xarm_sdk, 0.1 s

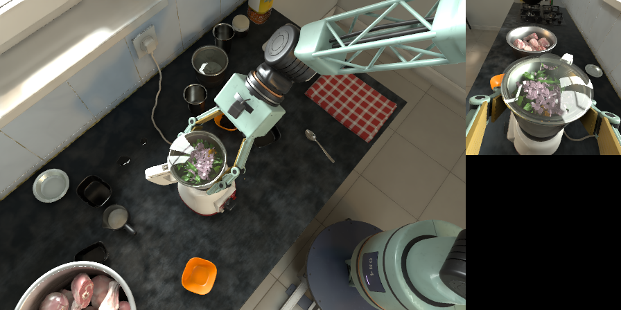R 701 -245 233, 58 45 -67, 61 -79 0, 117. Base. Camera 654 7 966, -5 -36 -93, -100 3 4
arm.set_servo_cartesian([701.3, -244.7, 232.7, -179.8, -47.6, 37.8])
arm.set_gripper_position(566)
base.move(0.0, 0.0, 0.0)

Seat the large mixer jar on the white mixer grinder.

arm.set_servo_cartesian([700.6, -245.3, 233.9, -180.2, -48.0, 37.9])
arm.set_gripper_position(469)
